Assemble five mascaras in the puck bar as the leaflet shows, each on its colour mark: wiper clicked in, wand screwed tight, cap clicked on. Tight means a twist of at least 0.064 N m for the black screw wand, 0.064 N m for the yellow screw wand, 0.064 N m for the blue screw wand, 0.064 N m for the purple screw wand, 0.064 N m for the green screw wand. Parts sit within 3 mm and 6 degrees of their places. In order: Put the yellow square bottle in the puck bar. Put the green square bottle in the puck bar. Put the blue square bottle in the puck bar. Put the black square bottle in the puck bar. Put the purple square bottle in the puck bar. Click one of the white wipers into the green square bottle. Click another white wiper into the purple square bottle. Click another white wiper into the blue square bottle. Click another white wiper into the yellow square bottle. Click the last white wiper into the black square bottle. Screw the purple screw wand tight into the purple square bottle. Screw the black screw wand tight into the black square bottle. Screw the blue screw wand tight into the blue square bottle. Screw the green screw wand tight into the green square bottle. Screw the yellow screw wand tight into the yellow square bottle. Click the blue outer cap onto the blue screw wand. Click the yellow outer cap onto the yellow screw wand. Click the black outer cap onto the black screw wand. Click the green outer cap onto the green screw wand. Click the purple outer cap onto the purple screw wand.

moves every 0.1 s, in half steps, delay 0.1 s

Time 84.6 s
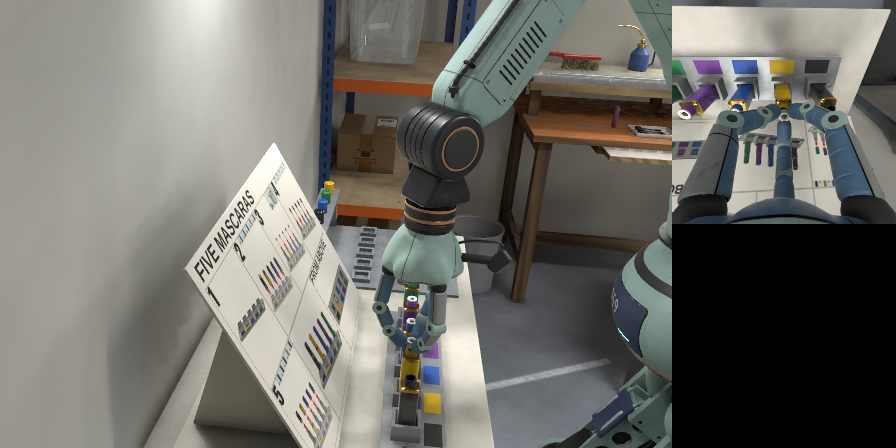C523 R524613421496600495441494419011t500487646i512506646m488507646e580489455

R501510502
hold
R500502500
hold
hold
Rt500501500
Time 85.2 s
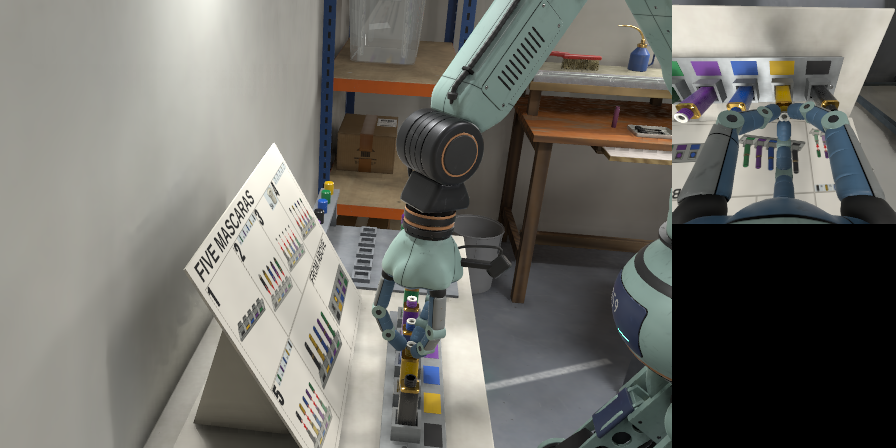C523 R524614421496600495441494419011t500487646i512506646m488507646e580489455

Rt500501500i499500500m501500500
Rt500499500i501501500m499501500
Rt500497500i503501500m497501500
hold
Ri502501500
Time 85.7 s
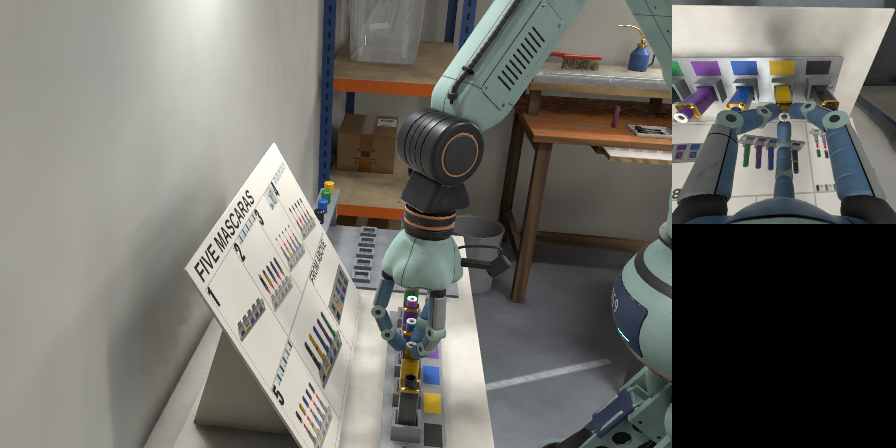C523 R524614421496600495441494419016t500484646i514507646m486508646e580489455

R500498500t500498500m499501500
R500494500503500498500i501501500
R499488498506500495500m499501500
R499484498506500495500m499501501
R499486498506500495500
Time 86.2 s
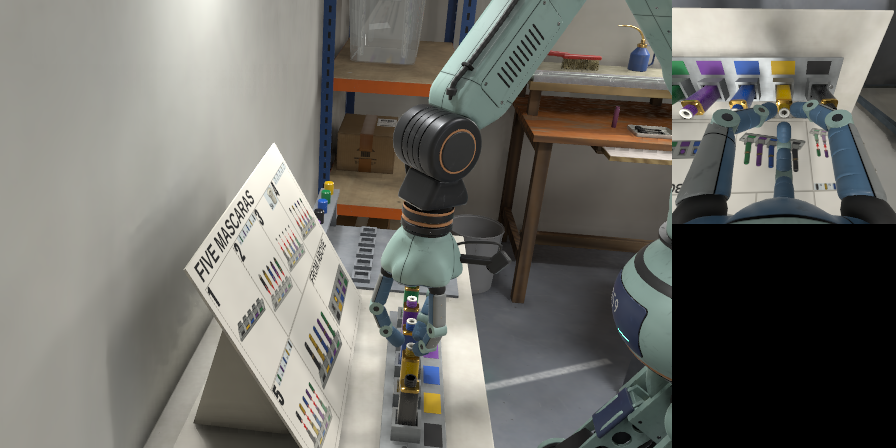C523 R524612421499600498441498419019t500483646i515508646m485509646e580489454

R500492500
Ri500501500
hold
R500500500t500504501i496498501m505497500
hold
Rt500504500m505497500
